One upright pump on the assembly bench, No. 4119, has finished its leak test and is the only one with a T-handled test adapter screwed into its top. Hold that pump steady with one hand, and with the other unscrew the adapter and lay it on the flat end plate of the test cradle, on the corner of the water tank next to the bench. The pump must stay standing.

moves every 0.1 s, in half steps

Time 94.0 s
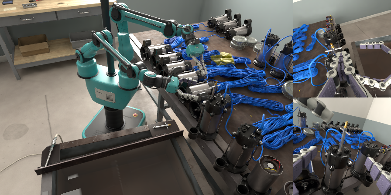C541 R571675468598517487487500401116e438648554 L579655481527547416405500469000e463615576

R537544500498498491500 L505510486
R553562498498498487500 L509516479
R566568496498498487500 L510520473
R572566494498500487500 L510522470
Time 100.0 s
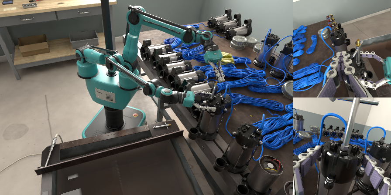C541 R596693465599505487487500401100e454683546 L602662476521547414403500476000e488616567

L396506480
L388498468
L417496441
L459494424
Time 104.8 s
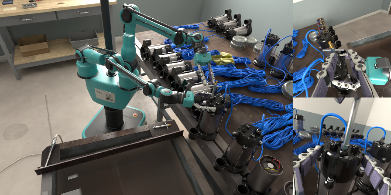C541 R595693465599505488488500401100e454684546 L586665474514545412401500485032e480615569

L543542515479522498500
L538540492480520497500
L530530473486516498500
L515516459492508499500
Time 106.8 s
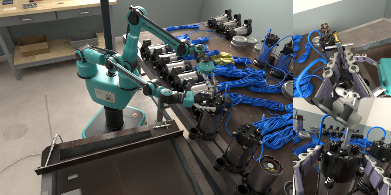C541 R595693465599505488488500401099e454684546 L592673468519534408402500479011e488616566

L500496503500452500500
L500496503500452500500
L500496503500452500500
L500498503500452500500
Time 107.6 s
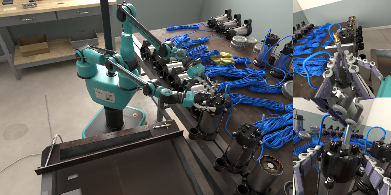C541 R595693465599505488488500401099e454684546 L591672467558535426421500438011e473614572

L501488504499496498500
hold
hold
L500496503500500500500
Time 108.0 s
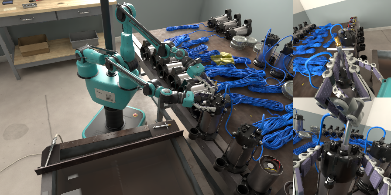C541 R595693465599505488488500401099e454684546 L591671468559534427422500437012e473614573

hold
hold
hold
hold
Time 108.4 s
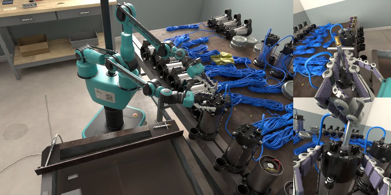C541 R595693465599505488488500401099e454684546 L591671467559534427422500437012e473614573

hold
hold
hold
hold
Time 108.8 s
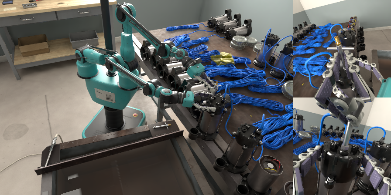C541 R595693465599505488488500401099e454684546 L591671467559534427422500437011e473614573

L500492503
L501488502
hold
L501490502
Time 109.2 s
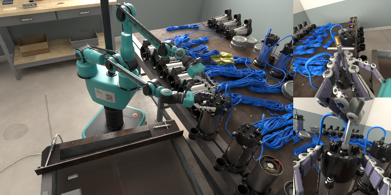C541 R595693465599505488488500401099e454684546 L591670467559534427422500437011e473614573

hold
hold
hold
R502496506500500500517 L500478503
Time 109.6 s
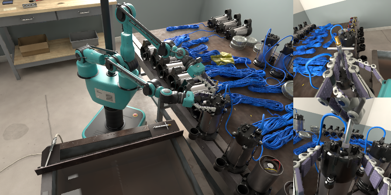C541 R595693465599505488488500401099e454684546 L591670467559534427422500437011e473614573

R499496506 L497458502
R488496507 L484440499492498499500
R468494506 L471434494482494496500
R429492505 L459444488469492491500
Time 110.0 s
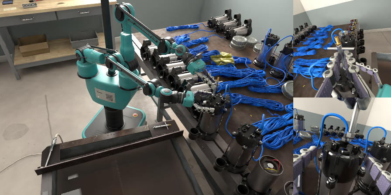C541 R595693465599505488488500401116e453680547 L591665467559533427423499437011e470615575

R396488504 L455458486459488491500
R374488503 L453474487451488491500
R364488500 L455486489451486494500
R368488495 L454494491454488499500
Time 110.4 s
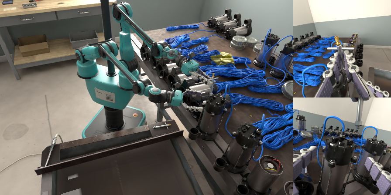C541 R577692465599505487487500401116e444661549 L583658464566512425427487433011e467615578

R380488491 L454502491460488502500
R390488489 L455506493465488506500
R392486485 L455514496471486514500
R389486480 L456524498478486521500
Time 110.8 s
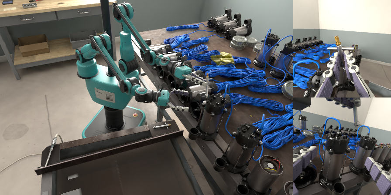C541 R559691464599505487487500401116e435650549 L576659462570498429432471433011e469615577

R380484479 L453536500487484529500
R371486476 L452548503496484538500
R362484474 L451556504503486545500
R356484476 L452560505509488550500
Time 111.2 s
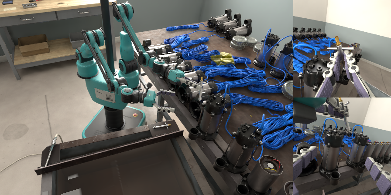C541 R540689460599505488487500401116e426644549 L569666462576506436444457429011e468615580

R355482478 L453562507515490551500
R354482480 L456562508518492551500
R354482483 L459562508521496552500
R353482486 L460562510521498552500
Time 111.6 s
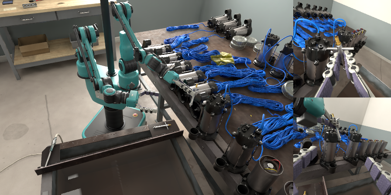C541 R520687457599505487487500401116e416638550 L564675463575529441459451424011e466616584

R351482490 L461562511521500552500
R352480492 L462562513519500550500
R353480496 L462564513518500551500
R354480498 L461568514518500551500
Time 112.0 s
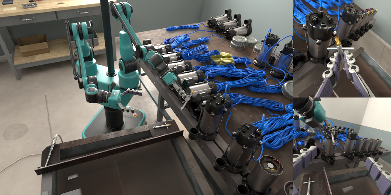C541 R495684455599505487487500401116e406634552 L557686465563557447474450417011e466616584

R366482499 L459572515518498551500
R380484499 L459576518518498551500
R413488499 L459578518518498551500
R448490501 L459582518516498553500
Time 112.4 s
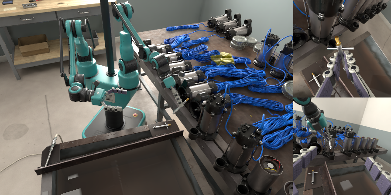C541 R475683455599505488487500401116e399631554 L551699467545577454489454412011e469615580

R477494502 L457582519516498553500
L457584519516498553500
L456584518515498551500
L457586516513498552500
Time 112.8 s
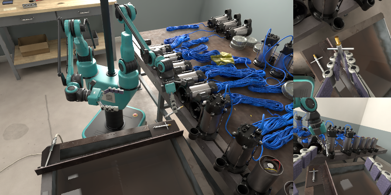C541 R473682455599505488488500401116e398631554 L545713469522590461502460408011e474614572

R498496501 L460590517515498551500
L463592517516496553500
L465596516518496551500
L467600516519496550500
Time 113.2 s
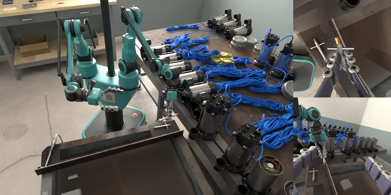C541 R473682454599506488488500401116e398631554 L539728472497595469514470406011e484616560

L471602514523496548500
L477604512528494544500
L483600510527494537500
L490592507523494525500
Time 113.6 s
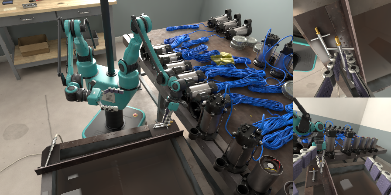C541 R473682454599506488488500401116e398631554 L535744473474595481522487403011e498622545

L495576506516496515500
L498554504
L498534504
hold
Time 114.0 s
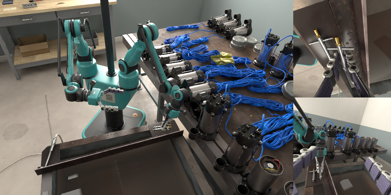C541 R473682454599506488488500401116e398631554 L534755474468594487524495403011e506628536

hold
hold
hold
L501512502
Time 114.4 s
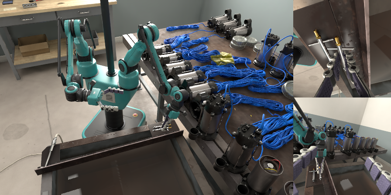C541 R473682454599505488488500401116e398631554 L534756474468594487524495403011e506629536

L501526502
L501532502497500500500
L501528502
L501516502
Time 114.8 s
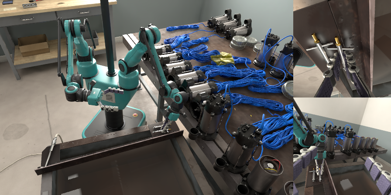C541 R473682454599505488488500401116e398631554 L535761474468594487524494403011e509631533

hold
hold
L500502503
hold
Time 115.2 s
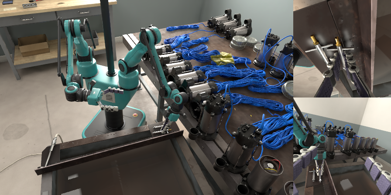C541 R472682454599505488488500401116e398631554 L535762474468594487524494403011e509632533

hold
L500502503500500497514
hold
hold
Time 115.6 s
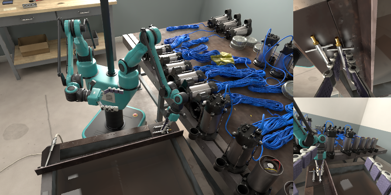C541 R473682454599505488488500401116e398631554 L535762474468594487524494403014e509632533

hold
L498498501
L500492500
L500482500
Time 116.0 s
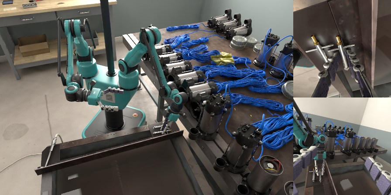C541 R473682454599505488488500401116e398631554 L535762474468594487524495403024e509632533

L502462503
L505442504499498498508
L509428506505498486500
L512424503510496473524
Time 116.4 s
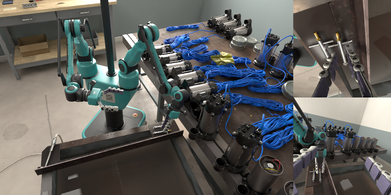C541 R473682454599505488488500401116e398631554 L536755474470594487524494403025e506628537

L514424502515496459500
L516426501516496454524
L520428497516496451500
L527432493517496448520
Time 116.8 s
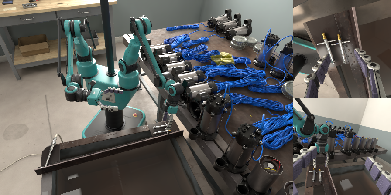C541 R472682454599505488488500401116e398631554 L538744474492600495525497403064e495622544

L533438484517496448500
L538442477517496448520
L542448469517494448500
L544454465517494448519
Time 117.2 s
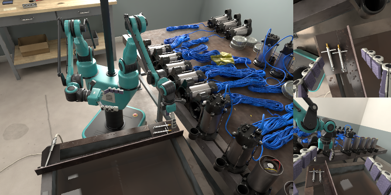C541 R473682454599505488488500401116e398631554 L544735470519598504527499404095e489620545

L547460463518496450500
L548464460518496450500
L549466459518496450500
L550468456517496448500
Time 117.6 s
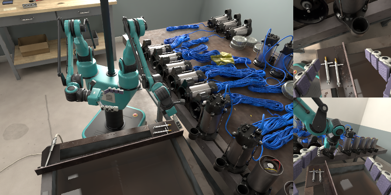C541 R473682454599505488488500401116e398631554 L550730465541590513529500404110e488622538

L550468456517496448500
L551470458517496448500
L553470461518494447500
L557472466518496447500
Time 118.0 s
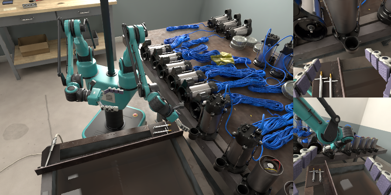C541 R473682454599505488488500401116e398631554 L559725457566572522532501405110e489628528

L560474473519494449500
L563478481518496450500
L564484496516496451500
L561490505516496454500
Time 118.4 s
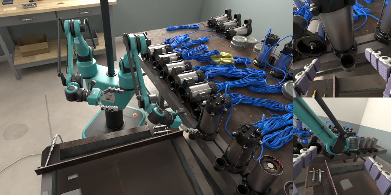C541 R473682454599506488488500401116e398631554 L569722453582549530534501406110e491636517

L550494511512496462500
L535494511510498473500
L519496509505498484500
hold
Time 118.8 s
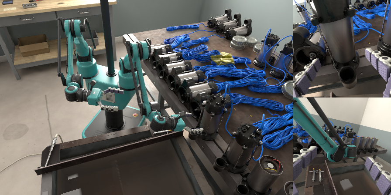C541 R473682454599506488488500401116e398631554 L576722454588533534536500407110e494642511

hold
hold
L500496503
hold
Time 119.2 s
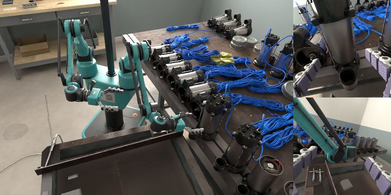C541 R473682454599505488488500401116e398631554 L576722454589531535536500407110e494642511

L501496504
L510502507
L524510512
L545522521
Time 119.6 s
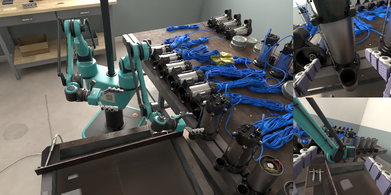C541 R473682454599505488488500401116e398631554 L578723455589531535536500407110e495643510

L567534530
L579538536
L582540537
L578534535
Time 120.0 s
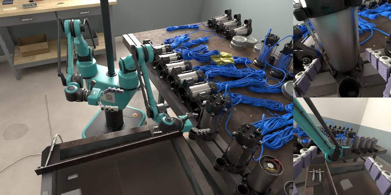C541 R473682454599505488488500401116e398631554 L587728459589531535536500407110e501646510

L572530534
L564524530
L552520524
L535512517
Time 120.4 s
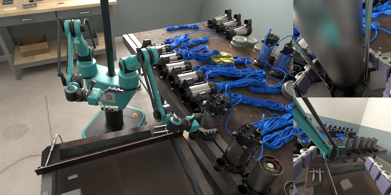C541 R473682454599505488488500401116e398631554 L599734464589531535536500407110e507649510

hold
hold
L500496503500500500470
hold
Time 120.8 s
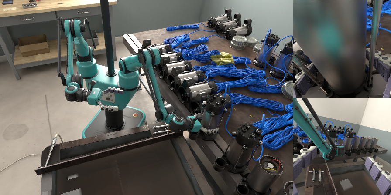C541 R473682454599505488488500401116e398631554 L602735465589531535536500407110e508650510

hold
hold
hold
hold
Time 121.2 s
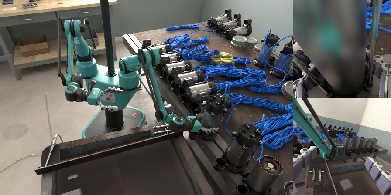C541 R473682454599505488488500401116e398631554 L602735465589531535536500407095e508650510

hold
hold
L503494498
L508492491500502500500
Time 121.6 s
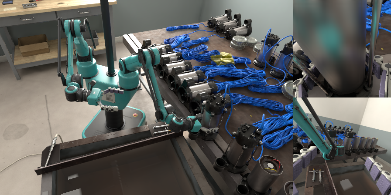C541 R473682454599505488488500401116e398631554 L602735465589531535536500407094e508650510

L516490478
L528490464500504500500
L539490449
L544488438502506499500
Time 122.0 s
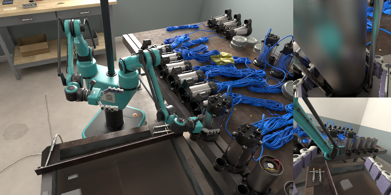C541 R473682455599505488488500401116e398631554 L605735462589532534536500407095e509652509

L546488431
L546488431499506498500
L544488435500508500500
R498496504 L539490444499506498500
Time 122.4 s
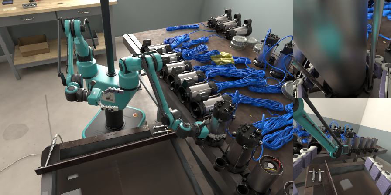C541 R473682454599505488488500401116e398631554 L611735453589531532534500406095e512658506

L530490453499506498500
L523492463
hold
hold
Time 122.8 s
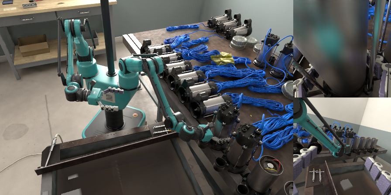C541 R473682455599505488488500401116e398631554 L615735447590531530532500405095e513662504

L503490488
hold
hold
hold
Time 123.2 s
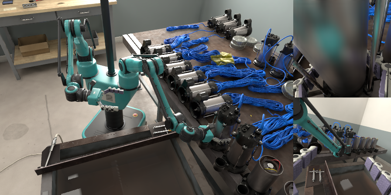C541 R473682454599505488488500401116e398631554 L616735446590531530532500405094e514663504

L500490500500502500516
L498490501
L490486500
L479486498500500500500
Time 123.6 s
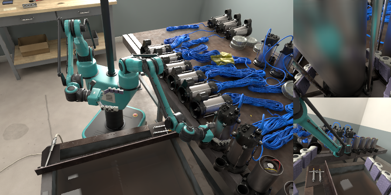C541 R473682454599505488488500401116e398631554 L615734446590531529531500405110e513662504

L459478491
L440470482
L421460476
R497496502 L410452472
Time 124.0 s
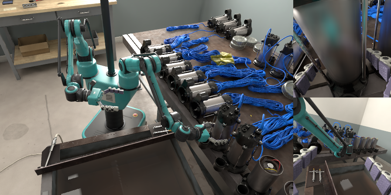C541 R473682454599505488488500401116e398631554 L608731444590531529531500405110e509659504

L404444471
L403438469
L410438472
R500496503 L423444477
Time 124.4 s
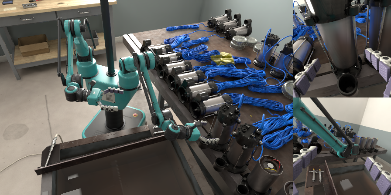C541 R472682454599505488488500401116e398631554 L595724439590531529531500405110e501653504

L448460486
hold
L489488498
hold
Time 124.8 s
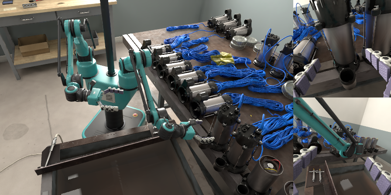C541 R473682454599505488488500401116e398631554 L587718437590531529531500405110e498650505

hold
hold
hold
hold
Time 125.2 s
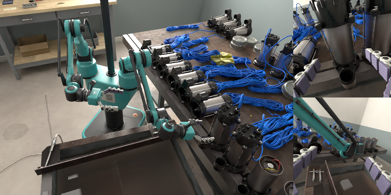C541 R473682454599505488488500401116e398631554 L586718437590531530531500405110e498650505

hold
hold
hold
hold
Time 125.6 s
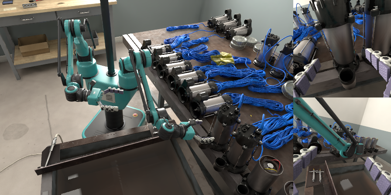C541 R473682454599505488488500401116e398631554 L586718437590531530531500405110e498650505

hold
hold
hold
hold
